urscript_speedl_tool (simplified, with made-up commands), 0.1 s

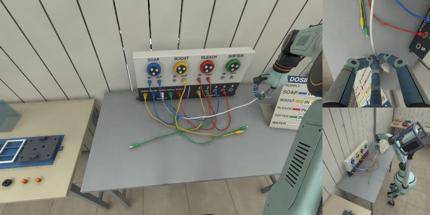R 465 471 486, 3 100 4, 25 -4 97, 1, tips 0 -8 147, 11 6 147, -5 1 147. Base. Head -6 49. Camera 676, 0 75 66, 100 0 0

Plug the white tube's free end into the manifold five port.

speedl(in_tool([0.028, 0.086, 0.112, -0.03, 0.08, -0.74]), a=5)
rq_move(245)
set_thumb([0.000, 0.000, 0.000])
set_index([0.000, 0.000, 0.000])
set_middle([0.000, 0.000, 0.000])
set_base([0.000, 0.000, 0.00])
set_head([0.00, 0.00])
